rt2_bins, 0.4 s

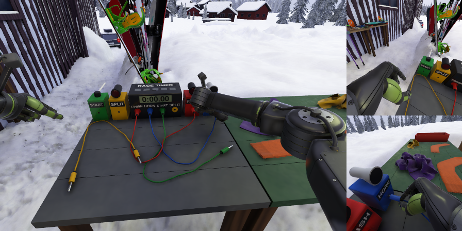R 718 -265 829, 62 -1 -78, -4 -100 -2, 1, tips 15 36 124, 16 59 125, 6 44 74, -10 40 66, -21 39 60. L 587 308 948, 45 -47 -76, -72 -69 0, 18, tips 15 -23 124, 15 -70 125, 6 -44 74, -10 -40 66, -22 -39 59. Base. Camera 112 -9 1219, 84 -10 -54, -11 -99 0

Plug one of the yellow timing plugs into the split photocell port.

0 132 128 128 128 128 128 254 128 130 128 129 124 127 128 128 128 128 128 128 128 128 128 128 128 128 128 128 128 205 128 128 128 128 128 128 128 128 128 128 128 128 128 128 128 128 128 128
